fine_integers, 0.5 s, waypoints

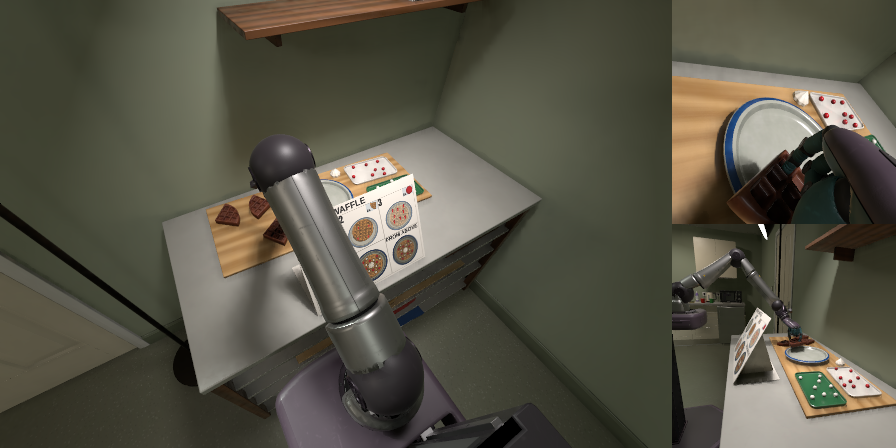R 680 -112 85, 5 -7 -100, 62 -78 9, 35, tips 14 13 124, 15 81 125, 7 44 64, -10 43 56, -22 41 52. Base. Camera 11 116 806, 56 -32 -76, -49 -87 0
68007,-11203,8488,28878,9982,430,3496,1402,1259,12446,1477,8075,12539,668,4436,6361,-1045,4285,5630,-2188,4128,5153,0,0,0

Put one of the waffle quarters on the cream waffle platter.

68355,-15957,7726,30043,5463,220,1981,1515,2048,12407,1511,7295,12438,667,4459,6425,-1066,4317,5605,-2148,4124,5153,5,22,2
